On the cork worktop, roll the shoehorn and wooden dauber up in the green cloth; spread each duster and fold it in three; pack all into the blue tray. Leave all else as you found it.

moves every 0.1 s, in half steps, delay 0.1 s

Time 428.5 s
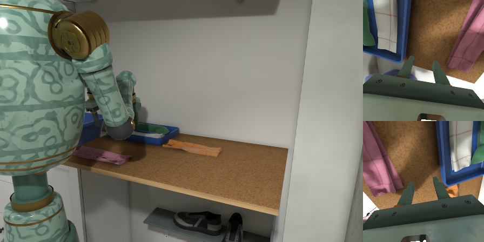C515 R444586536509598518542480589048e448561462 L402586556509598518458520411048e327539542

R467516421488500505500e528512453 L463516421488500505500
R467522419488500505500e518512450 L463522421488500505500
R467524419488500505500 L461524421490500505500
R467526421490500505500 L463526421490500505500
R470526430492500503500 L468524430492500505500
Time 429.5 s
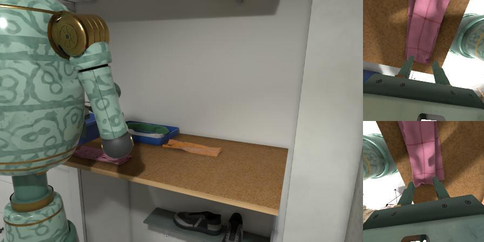C515 R431595504502600505543494590048e451568438 L388595524503600505458505410048e316546536

hold
hold
R498512496 L500512498
R495526494e474506480 L498524496
R491534493 L497534492
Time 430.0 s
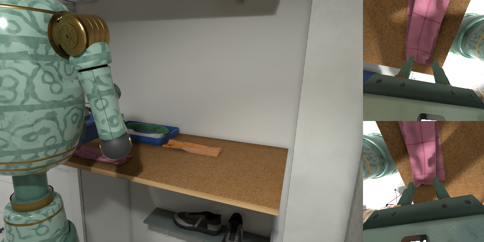C515 R430597503502600505542495590048e450568437 L388597524502600505458505410048e316546535

R491536491 L497538492
R491536493 L497536492
R494532495 L497530494
R498524496 L500524496
R500520498 L500518498
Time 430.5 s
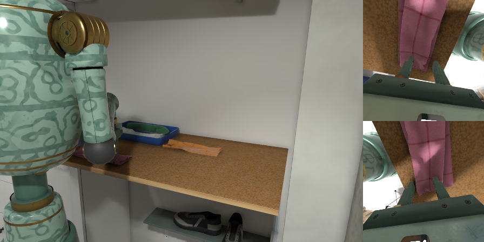C515 R428606502502600505542495590048e440570431 L387606522502600505458505410048e315550531

R500516500 L500516500
R500514500 L500514500
R500512500 L500512500
R500510500 L500510500
R500508500 L500508500
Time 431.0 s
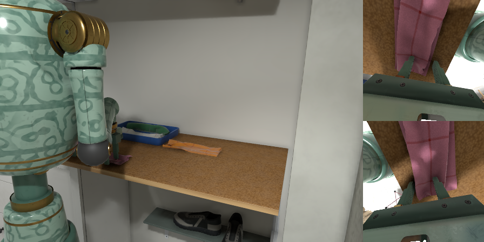C515 R428611502502600505542495590048e436570429 L387610522502600505458505410048e314551530

R500506500 L500506500
hold
hold
R500502502500500500495 L500502502500500500495
R503502506 L502502504
R505502508500500500495 L503502508500500500495
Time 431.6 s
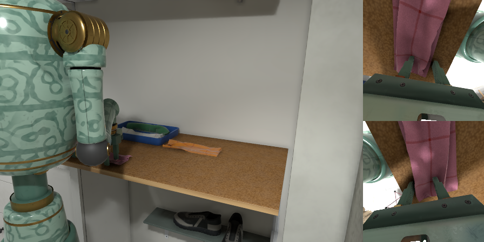C515 R428611501502600504542495590047e436570429 L387611522502600505458505410043e314551529

R505502510502500500495 L505502510
R503502510e505500506 L505500510500500500495
R503502508500500500495 L503500508
R505502508 L503500508500500500495
R505502508500500500495 L503500510
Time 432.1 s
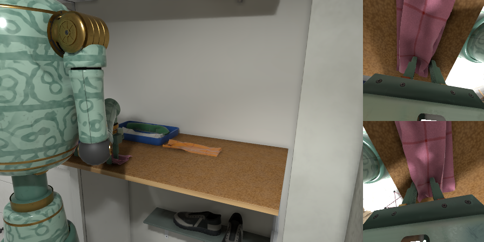C515 R429612503502600505542495591033e437570431 L388611524502600504457505410033e315551530

R503502508 L505502510502500500495
R503502508500500500495 L505502508
L502500504500500500495
R502502502500500500495
L500502502500500500495
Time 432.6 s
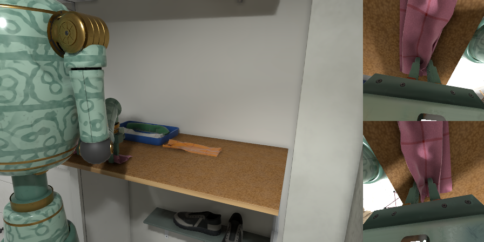C515 R430612505502600505542495590023e437570432 L389611525502600505457506410018e316551530

R502502500500500500495
L498502500500500500496
R500502500500500500496
R500502500 L498504500500500500497
R500502500500500500497
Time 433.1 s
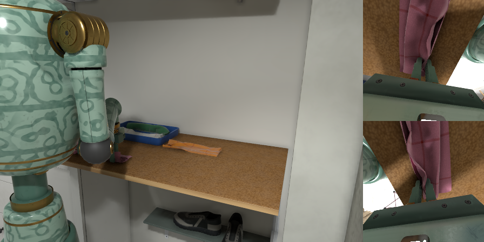C515 R430611505502600505542495590011e437570432 L389611525503600505457506410011e316551530

L498504498498500502497
R500504500500500500497
hold
L498504498500500500500
hold
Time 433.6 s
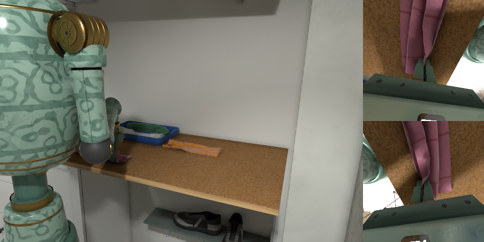C515 R430611505502600505542494590005e437570432 L389611526502600505457506410003e316551530

hold
R502500502 L498498500
R502492504 L498492502
R502488504 L500484504e502500500
R502482504500500500497 L503480506
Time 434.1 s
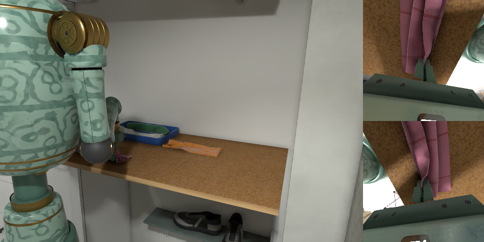C515 R430610505502600505542494590003e438570433 L389610526503600505457506410003e316551531

R502478504 L502478504
R502478504 L502478504
R502482504500500500505 L500482504
R502488504 L500486502
R502492502 L502492500
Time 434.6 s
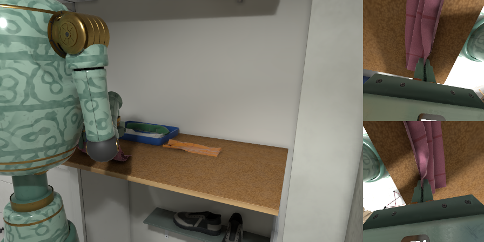C515 R431605507502600505542494590003e441569435 L389605527503600505457506410003e316549532

L500498500
hold
hold
hold
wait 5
R500488504 L500488504
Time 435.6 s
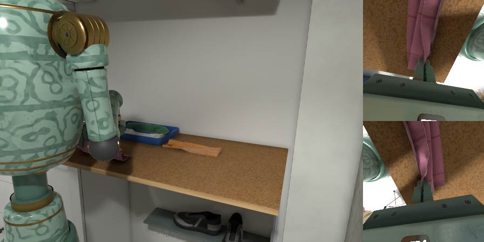C515 R431604507502600505542494590003e442569436 L389604527503600505457505410003e316549533

R503474510 L503476510502500500500
R507466513502500498500 L505466512
R507462513 L505460514504500500500
R508458517504500498500 L507458515504500498500
R510456521e543486536 L508458519504500498500
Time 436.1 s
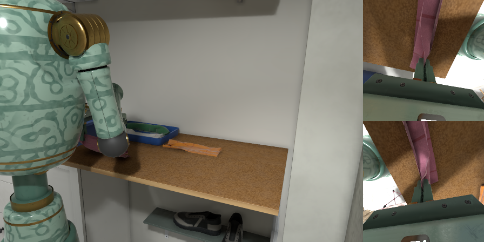C515 R432596510503600507543493590003e447568441 L390596530503600507457508410003e317546536

R512460525504500498500e539484537 L510460523504500498500
R513464531506498497500e529484536 L515462531506500497500
R520466544508500497500 L520464544508500497500
R527466560510500495500 L525466558510500495500
R533464579514500495500 L533466577513500493500
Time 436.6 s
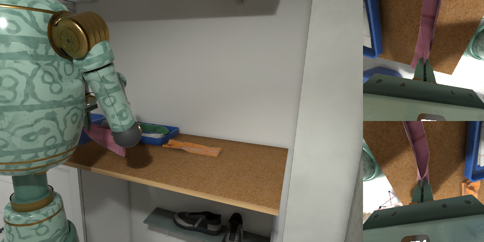C515 R437586520506599512542487590003e456564451 L394586539506599512458514410003e320541541

R538466589515500493500e480486552 L538468589515500493500
R540470593517500492500e474484552 L540470593515500493500
R542474595517500492500e466484549 L542476595515500493500
R540484589515500493500e464484545 L540484591515500493500
R535492581515500493500e465484541 L537490583515500493500
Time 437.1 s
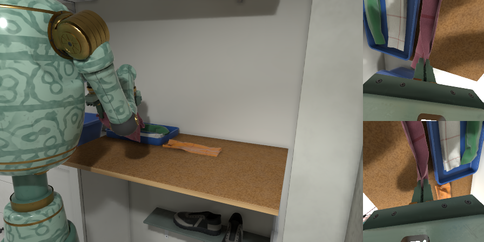C515 R447578544511596525541473587003e451559466 L405578563512596525459527413003e326536545

R535498579515500493500e469482537 L535496579513500493500
R535500577513500493500e473478538 L535502577513500493500
R535504577513502493500e479474538 L537506575513500493500
R533506577514500495500e485472537 L535508575514500495500
R533508575514500495500e489470537 L532508573514500495500
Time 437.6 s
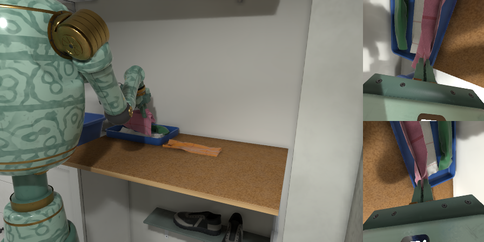C515 R457579566517592535539461584003e444553477 L414579585517592535461539417003e335533546

R532508570514500495500e493468537 L532508571512500495500
R528508564512500495500e497466534 L530508564512500495500
R525508556510500495500e501466532 L527506556512500495500
R520506544508500495500 L520506544510500495500
R515504535508500497500 L515504535
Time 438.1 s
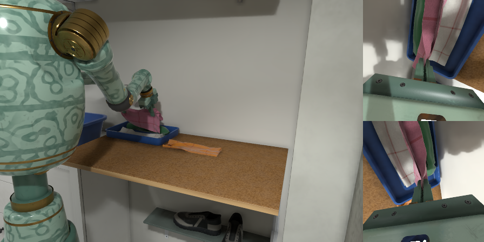C515 R464581583520588543537452580003e443543488 L422581603520588544463548421003e346529546

R508502519 L510504517504500498500
hold
hold
L498498500
hold
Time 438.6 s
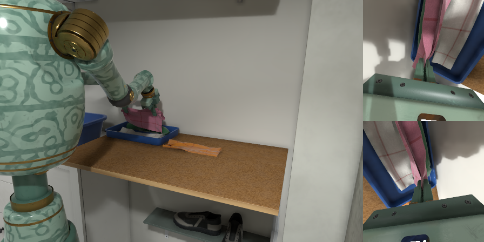C515 R466581587520587546537450579003e443540491 L424581606521586546464550422003e350528545

hold
hold
hold
hold
hold
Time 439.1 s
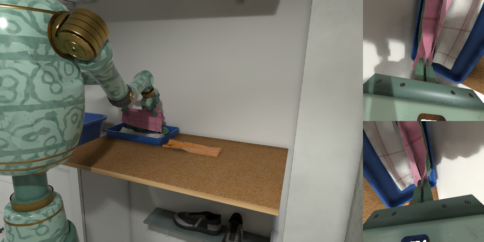C515 R466582587521587546537450579003e443540491 L424581606521586546464550422003e350528545

hold
hold
hold
hold
hold
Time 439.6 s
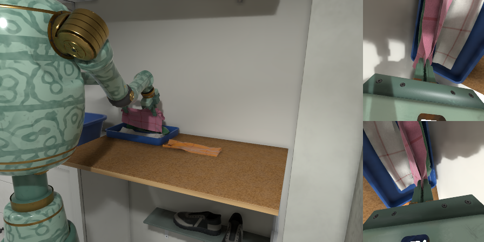C515 R466582587521587545537450579003e443540491 L424581606521586545464550422003e350528545

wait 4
R502504504502500498500 L500504502502500500500
R503510508 L503510506
R505514510504502498500 L505516510504500498500
R505516510 L505516512
R503518506504500500500 L505518506504500498500
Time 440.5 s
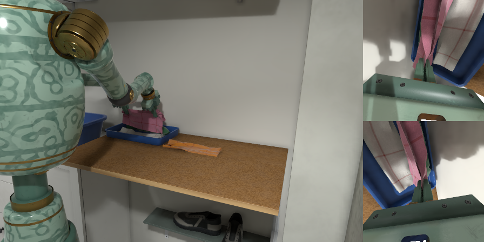C515 R467584588522586547536448577003e442539491 L425584608522586547464552422003e351528545

R500520502 L502518502
R497522494500500500500 L497522494500500500500
R495524486498500500500 L493522487498500502500
R490524479496500500500 L490526479496500502500
R488524475494500503500 L488526475494500503500
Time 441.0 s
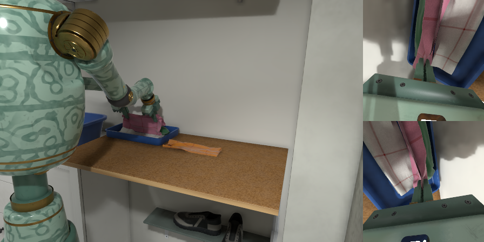C515 R466590587522586547536448577003e442540491 L424590607522586547464552422003e352530543

R488526475494500503500 L488526475494500503500
R490526475496500502500 L488526475494500503500
R488528475496500502500 L488526475496500502500
R488526475494500503500e501518484 L488526473496500502500
R488522477e501516486 L490524475496500502500
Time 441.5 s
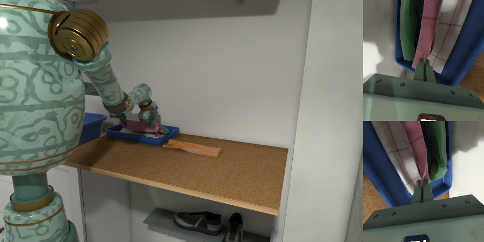C515 R463598581520588543537453580003e440545486 L421598600520588543463547420003e349534542

R492522479496500502500 L490520481496500502500
R492520481496500502500 L490518481496500500500
R492520481 L490518481496500500500
R490516483498500500500 L492518483496500502500
R493514485496500500500 L493516485
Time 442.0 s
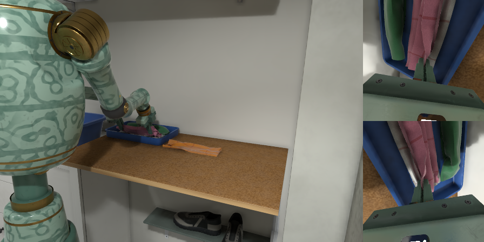C515 R461603575519590540538456581003e439549483 L419603595519590540462544418003e346538540

R495512488 L495512488
R495510490 L495508492498500500500
L497504494
hold
hold
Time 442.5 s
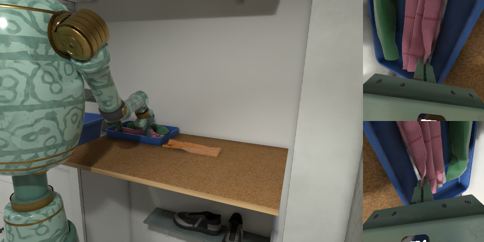C515 R459606573518590539538457582003e438551481 L418606592518591538462542418003e345539539

hold
R497498494496500502523 L497498494498500500523
R495496490494500505500 L495496490496500502500
R495494488494500503500 L493496489494500503500
R497496488494500503500 L495496490494500503500
R497498492 L497496494496500502500
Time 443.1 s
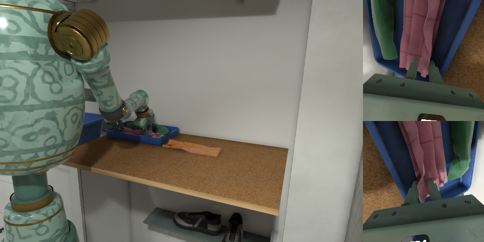C515 R459605571517592536539461583026e438550481 L417605591517592536461540417026e345539539

hold
hold
hold
hold
R498494496498500500508 L498496496498500500508
R497490494 L495490492
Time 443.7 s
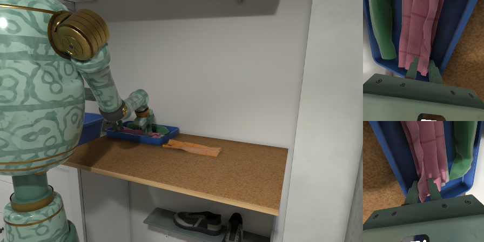C515 R458605570516593534539462584026e438551481 L417605590516593534461538416026e345539539

R495486490498500502500 L495486490498500502500
R495482488496500502500 L495482488
R495478490 L497476490496500502500
R497472492496500502500 L495474492494500503500
R497460492494500503500e514496505 L495460494494500503500
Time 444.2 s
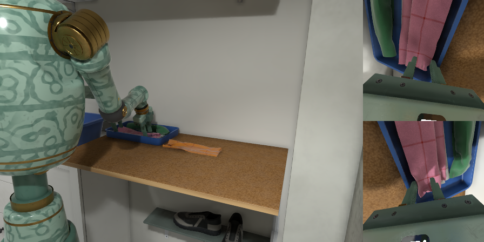C515 R457601568515594532540465585034e438551480 L415601588515594532460535415034e343539540

R498448496494498503500e519490510 L498448496494500503500
R500448504494500503500e518482519 L504448502494500503500
R503454510494500503500 L511454507494500503500
R503464516494500503500 L515462511494500503500
R504468518496500502500 L515470511
